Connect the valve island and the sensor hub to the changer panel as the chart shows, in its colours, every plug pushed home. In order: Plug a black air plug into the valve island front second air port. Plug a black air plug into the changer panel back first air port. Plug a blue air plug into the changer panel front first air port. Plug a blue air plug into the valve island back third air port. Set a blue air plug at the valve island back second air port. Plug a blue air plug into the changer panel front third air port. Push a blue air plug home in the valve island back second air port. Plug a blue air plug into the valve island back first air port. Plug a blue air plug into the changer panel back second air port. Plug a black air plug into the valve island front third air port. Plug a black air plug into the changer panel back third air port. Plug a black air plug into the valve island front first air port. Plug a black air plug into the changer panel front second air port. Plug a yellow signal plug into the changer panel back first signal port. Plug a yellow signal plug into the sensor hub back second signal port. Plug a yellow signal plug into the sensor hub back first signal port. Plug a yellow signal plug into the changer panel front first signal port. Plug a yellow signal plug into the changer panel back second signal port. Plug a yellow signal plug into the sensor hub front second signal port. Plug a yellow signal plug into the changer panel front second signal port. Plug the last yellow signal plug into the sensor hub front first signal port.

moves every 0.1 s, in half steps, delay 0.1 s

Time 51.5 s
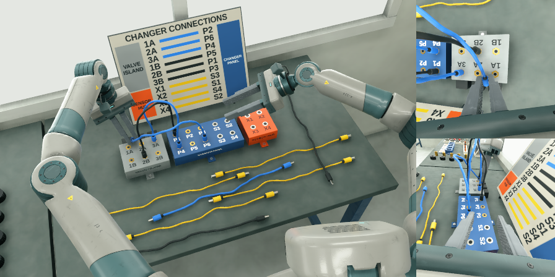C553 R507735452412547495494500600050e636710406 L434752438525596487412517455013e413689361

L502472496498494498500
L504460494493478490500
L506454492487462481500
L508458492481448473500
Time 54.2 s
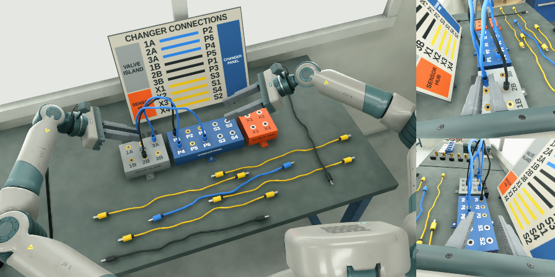C553 R507735452412547495494500600050e636710406 L441743436578558523529500404013e391701334

L502528504
L500526502
L502524498
L502524498
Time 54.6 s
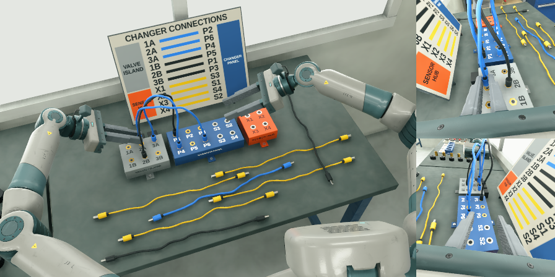C553 R507735452412547495494500600050e636710406 L441747437579557523528499404013e392704335

L502526498
L502530498
L502534498
L502530498
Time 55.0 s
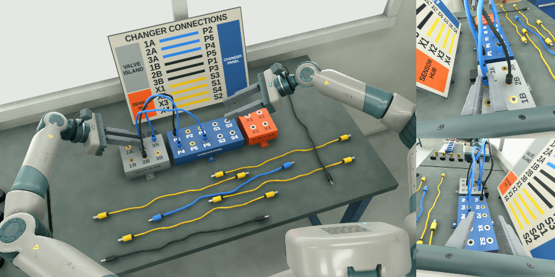C553 R507735452412547495494500600050e636710406 L441750436579557523528500404013e393706336

hold
L502512498
L502506498
L502502498
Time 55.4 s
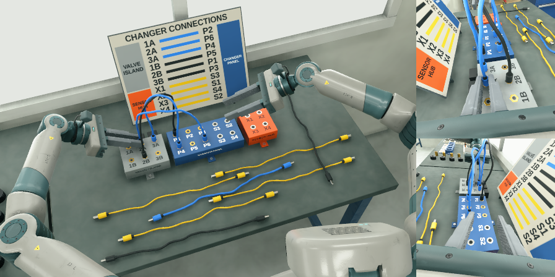C553 R508735452412547495494500600050e636710406 L441752436579556524529500404013e393708336

L502498498
hold
hold
hold
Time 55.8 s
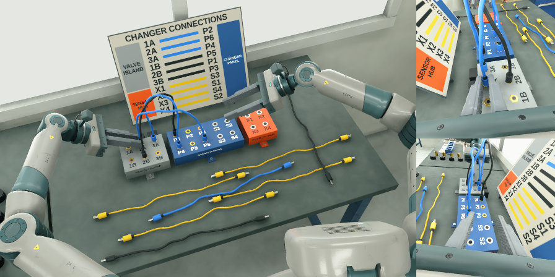C553 R507735452412547495494500600050e636711406 L441752437579557523528500404013e393707336

L502498498500500502511
hold
hold
hold
R504498494500500496474 L496494498
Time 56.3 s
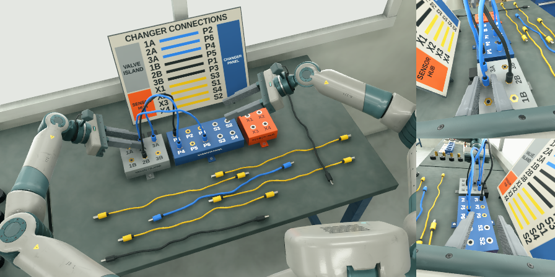C553 R507735452412547495494500600050e636710406 L441752437578558523528500404024e393707336

R510502491502498490500 L486486493
R523506481505496478500 L471474487
R540512468510494462500 L451460478500498502500
R554516457511492448500 L444454463498498510500
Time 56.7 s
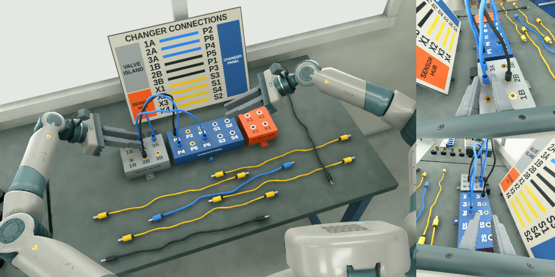C553 R509736451414551495493499600024e637708406 L439751436578558523528500404024e392706335

R567520449513490437500 L451456448493498522500e474446461
R573524446515488431500 L469466430488498535500
R577526446516488427500 L490478417484498549500
R577526446516488429500 L509490408479496557500
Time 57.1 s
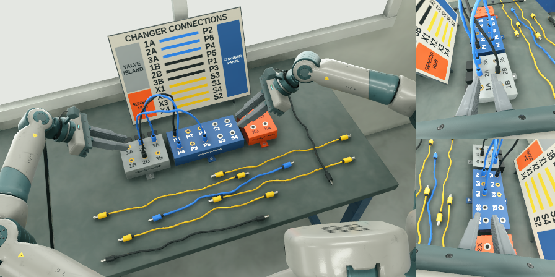C553 R519739442438578496486494599024e637694407 L431744427570568522530499405024e388699328

R575526448516488429500 L525500403477496563500
R573524450513490433500 L535508402477496567500
R568524451513490435500 L543514402477496567500
R568524453513490437500 L545518404477496567500
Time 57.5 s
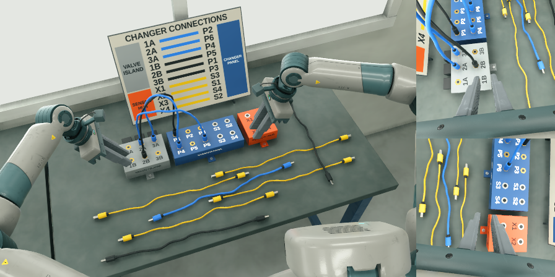C553 R529743435467594500479493597024e632680408 L434744414547587514532498405024e384688321

R564522455513490439500 L549520404475496567500e530446550
R562522455513490441500 L551520406475496567500e543446570
R560522457511490442500 L553520406475496569500e556448589
R560522457511492444500 L555522407477496567500e573448604
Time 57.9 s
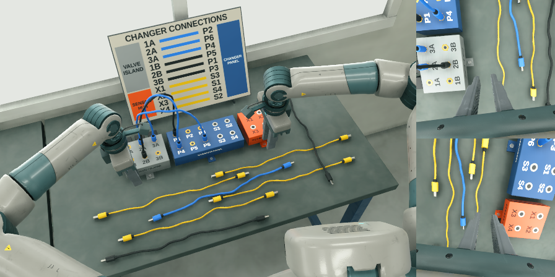C553 R540748427504600508471494595024e623671409 L442748397507600500536498407024e387679326

R558522459511492446500 L557522409477496567500e586456616
R554520461511492448500 L552522412479496563500
R548516464510492454500 L548518422481496557500e602474615
R538514470508494462500 L537514438484496545500e595470595
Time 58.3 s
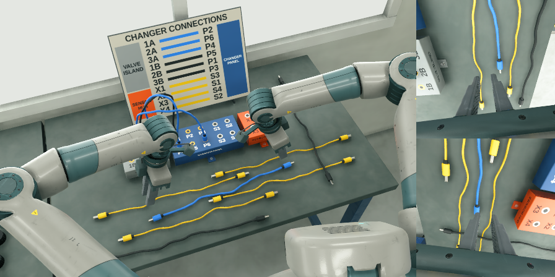C553 R549752421532594514465497594024e612667410 L451752383472595488538500408024e399672343

R527510477505496474500 L528510455488498533500e577468570
R517506485503498484500 L517504471491498520500e552474543
hold
hold
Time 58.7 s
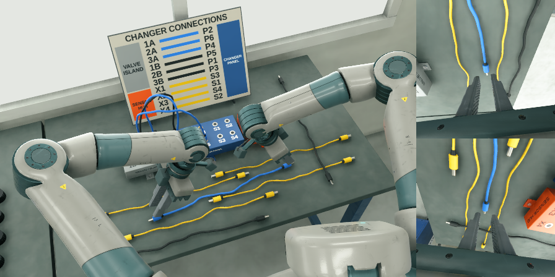C553 R553753418544588518462500593024e604666410 L455754377456588482539501408024e412667355

R502498498
hold
hold
R500514496500498500500 L504514498
R498530494 L504530498500502498500
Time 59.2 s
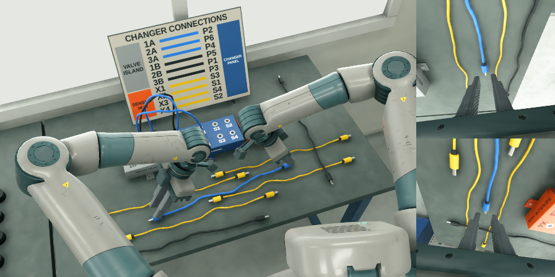C553 R554754418545587518462500593024e603666410 L455754376455587480540500408024e413666356

R498544494 L504546498
R498548496500498502500e490526506 L502550498
R500540498e496526506 L502542498
R500530498e496518504 L502530498
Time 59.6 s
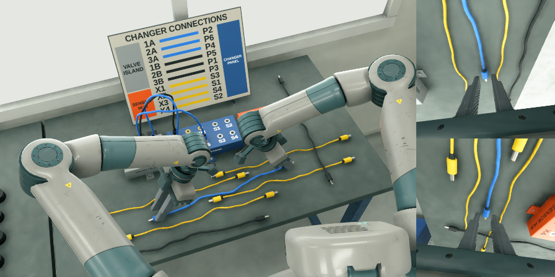C553 R554759417545587519462500592024e602670411 L456760376455587480539500408024e414670358

R500518498
R500508498500500500476 L502506498502500500476
hold
R502500498 L500500498
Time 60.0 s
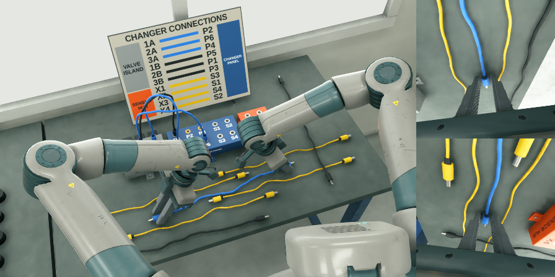C553 R553764417544588519461500592014e602672412 L456764376455587481539500408014e414673359

hold
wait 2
R502496498 L500496498
R502482498 L500484498
R500464502500502504500 L498466502502500496500
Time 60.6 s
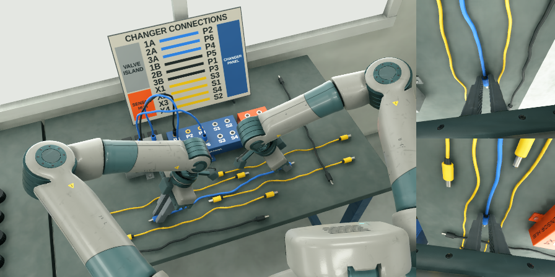C553 R554764417545588519461500592013e601672412 L456764376455587481539500408013e414673359

R489438515495500514500 L491446518507500486500
R478418533489500527500 L480430535513500473500
R463408552480498543500 L469430555518498457500
R453408568475498557500 L462438570525498443500e398500379
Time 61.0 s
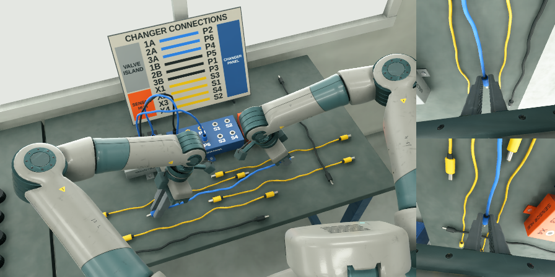C553 R552756419539590516461500592013e606668411 L455757378461590484539500408013e409669353

R444416575471498565500 L458448582529498437500
R440422579471498569500 L456454590531498433500
R436430581471498569500 L453460592533498432500
R432434581472498571500 L451464594533496432500
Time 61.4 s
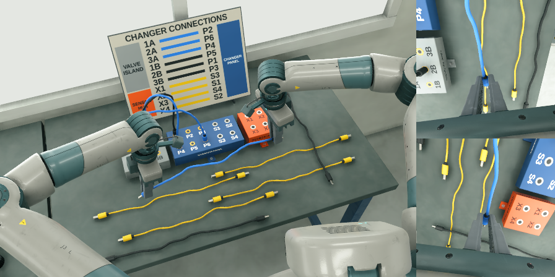C553 R544742430509600501460502592013e620668409 L448748390492600497540500409013e393670334

R428442579470498571500 L451470592534496430500
R424446578470498573500 L451472592534496430500
R420452576470498573500 L449476594533496430500
R412460572470498573500 L449478594536496430500
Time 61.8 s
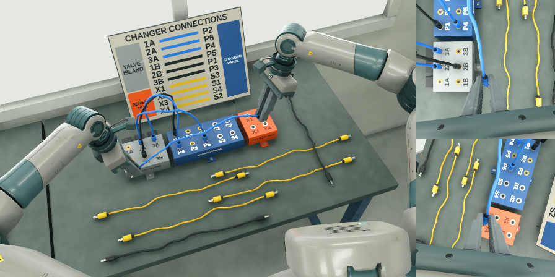C553 R533733442476596486458503591013e624677410 L442744403525596512542500409013e384681318

R401472563470498573500 L449482592534496430500e493566488
R387484553470498571500 L454486590533496432500e502570506
R370504534473500563500 L460492584531494437500
R357524513477500555500 L472496577527494447500
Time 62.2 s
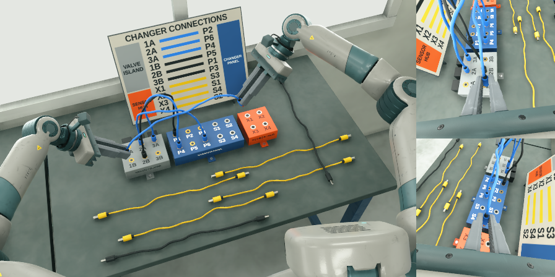C553 R517727454438572468455502589013e615691413 L432740420563572530543500410013e382691314

R353546485484500539500e394578499 L487502557520496463500
R358560463491500526500 L504506538513498477500
R374564452 L513506523
R392558449 L517506511
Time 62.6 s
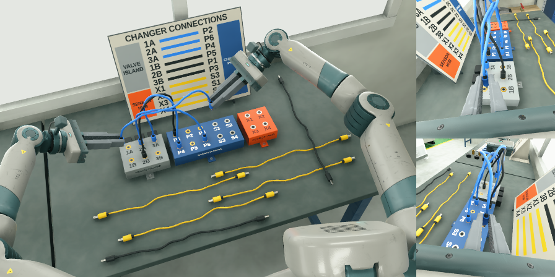C553 R494733455423551461455500589013e598704413 L428741430577551539545500411013e384700319

R422546458 L516504507
R447530469
R473516481 L508502500
R489506489
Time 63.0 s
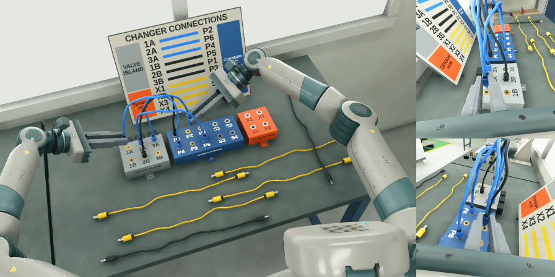C553 R480741448422549461455500589013e590710412 L430742432578549540545500411013e384702320

L504498498
hold
hold
R500506500498500504500 L502506502500500498500
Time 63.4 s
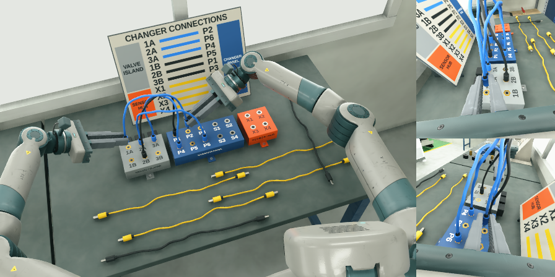C553 R477742447422549461455500589013e590710412 L431742432578549540545500411013e384702320

R500516504498500506500 L500514506500500496500
R500524504 L500524506
R500526502 L500526504
R500522498 L502526500
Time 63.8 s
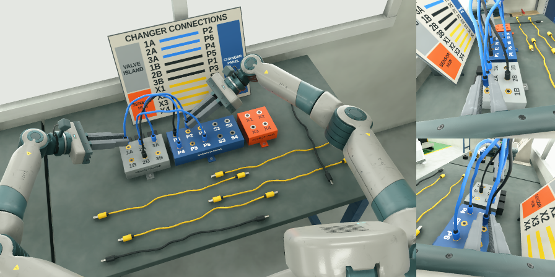C553 R477745448421547460455500589013e588712411 L430744433579548540545499411013e385704321

R502522496 L502524498
R504524496 L504524498
R504528498 L502526498
R502532498 L504530498
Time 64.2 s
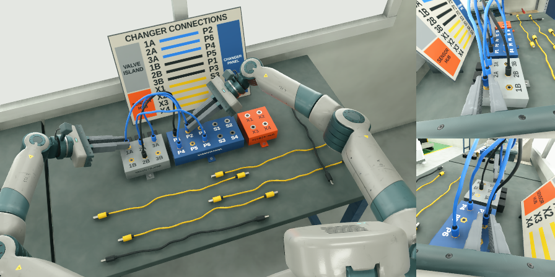C553 R477749448421546460455499589013e588715411 L430749433579547540545500411013e385706322

R502534498 L504534498500500500500
R502530498 L502530498
hold
R502516498 L502516500
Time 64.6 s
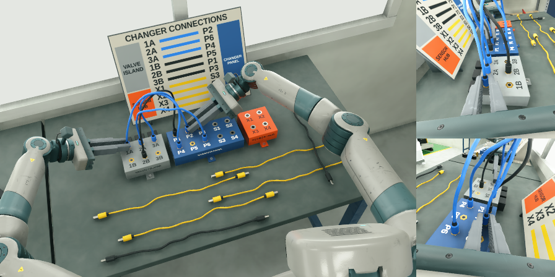C553 R477751448420545460455499589013e587717410 L430751433579545541546501411013e386708322

R502506498 L502506498
R502502498 L502502498
R502498498 L502498498
hold
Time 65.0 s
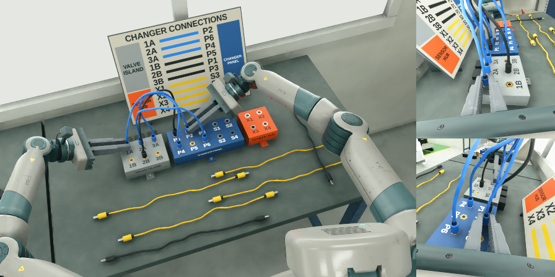C553 R477751448420545460455499589013e586717410 L430751433579545540545500411013e386708322

hold
hold
R502498498500500500511 L502498498500500502511
hold
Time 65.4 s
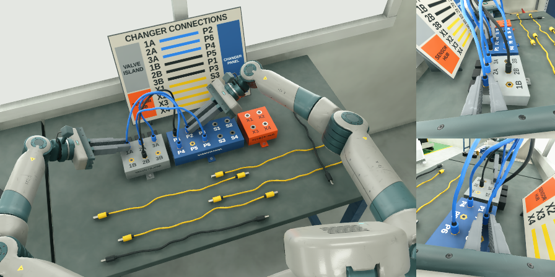C553 R477751448421546460455500589013e587716411 L430751433579546540545500411013e386708322

hold
L504498498
R510494500 L500496498
R522486505 L496492496
R545472518 L485486489
